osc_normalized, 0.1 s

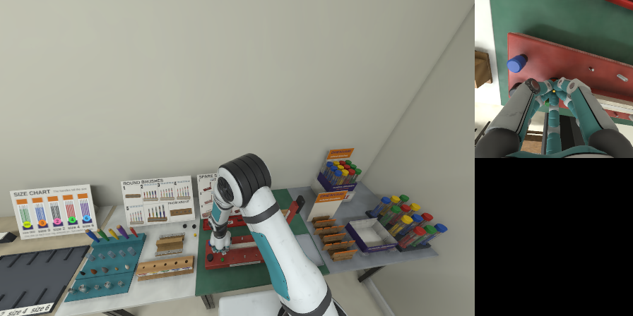R 422 213 80, -1 -1 -100, -63 -78 1, 7, tips 0 -12 147, 11 -4 147, 7 9 147, -6 9 147, -11 -4 147. Base. Camera 27 177 958, 80 -9 -59, -11 -99 0

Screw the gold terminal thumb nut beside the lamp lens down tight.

[0.001, -0.001, 0.010, -0.004, -0.004, 0.227, 1.00, 0.000, 0.000, 0.000, 0.000, 0.000, 0.000, 0.004, 0.009, 0.002, 0.000, 0.000, 0.000, 0.000, 0.000, 0.000, 0.000, 0.000, 0.000]
